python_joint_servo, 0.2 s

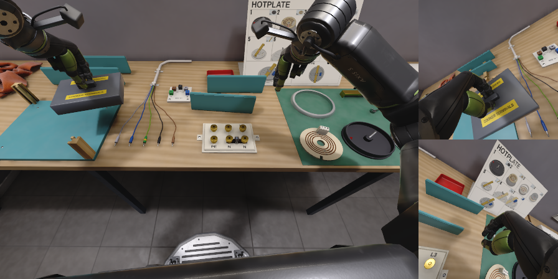R joints 76 47 -53 111 -128 108 -114, 509 -248 997, 0 0 -100, 93 -36 0, 4, tips 15 37 124, 24 56 125, 6 57 125, -10 40 66, -21 39 60. L joints 94 58 -72 104 67 -89 52, 529 297 1025, -1 0 -100, -98 -17 0, 9, tips 15 -35 124, 24 -59 125, 5 -59 125, -10 -43 56, -22 -41 51. Torso joints 338. Base. Head -5 53. Camera 97 -6 1299, 60 -5 -80, -8 -100 0
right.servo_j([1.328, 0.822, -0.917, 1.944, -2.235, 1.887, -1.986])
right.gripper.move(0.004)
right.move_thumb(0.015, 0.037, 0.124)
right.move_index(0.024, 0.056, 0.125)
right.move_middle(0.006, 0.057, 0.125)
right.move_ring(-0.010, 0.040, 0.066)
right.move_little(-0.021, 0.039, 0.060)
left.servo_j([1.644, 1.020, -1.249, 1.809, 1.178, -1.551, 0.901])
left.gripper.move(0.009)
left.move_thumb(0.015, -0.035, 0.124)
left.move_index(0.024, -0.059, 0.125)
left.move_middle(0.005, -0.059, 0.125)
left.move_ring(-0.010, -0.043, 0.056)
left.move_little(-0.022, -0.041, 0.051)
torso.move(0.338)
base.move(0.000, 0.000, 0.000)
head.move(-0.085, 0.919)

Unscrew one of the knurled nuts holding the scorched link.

right.servo_j([1.445, 0.767, -1.126, 1.992, -2.200, 2.010, -1.599])
right.move_thumb(0.015, 0.037, 0.125)
left.servo_j([1.643, 1.021, -1.249, 1.809, 1.178, -1.550, 0.901])
left.gripper.move(0.000)
left.move_thumb(0.016, -0.053, 0.117)
left.move_index(0.023, -0.050, 0.122)
left.move_middle(0.005, -0.049, 0.120)
left.move_ring(-0.010, -0.044, 0.055)
left.move_little(-0.021, -0.041, 0.051)
